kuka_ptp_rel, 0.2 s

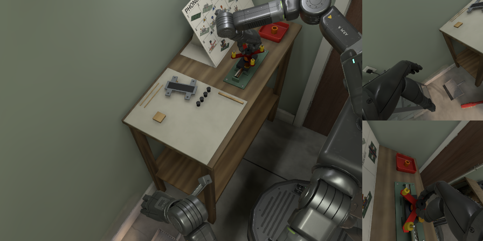R joints 113 29 -121 69 98 -112 157, 532 -319 921, -2 -3 -100, -56 -83 4, 23, tips 15 27 124, 24 64 126, 6 65 125, -10 43 56, -22 42 51. L joints 16 66 25 122 70 -98 19, 396 429 988, 0 0 -100, -100 0 0, 96, tips 15 12 123, 21 -106 124, 4 -106 125, -13 -107 122, -28 -104 102. Torso joints 227. Base. Camera 114 592 1926, 38 -40 -84, -82 -57 -10

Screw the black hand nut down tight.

R: PTP_REL {A1 0.03, A2 0.04, A3 0.01, A4 0.04, A5 -0.14, A6 0.00, A7 -0.19}
R: GRIP(8.0)
R: SET_thumb({thumb_x -0.9, thumb_y -8.0, thumb_z 2.5})
R: SET_index({index_x 1.1, index_y 3.9, index_z 1.1})
R: SET_middle({middle_x 0.2, middle_y 4.4, middle_z 1.9})
L: PTP_REL {A1 0.06, A2 0.05, A3 -0.06, A4 -0.02, A5 0.02, A6 0.01, A7 0.03}
